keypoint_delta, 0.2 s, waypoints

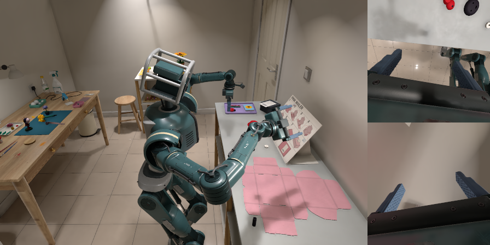R 434 500 863, 89 5 45, -25 -77 58, 110. L 265 690 1426, 0 100 0, -15 0 -99, 110. Base. Camera 935, -3 49 87, 100 5 0

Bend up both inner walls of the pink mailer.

R526528468448579482573537401 L500500500 B500500500
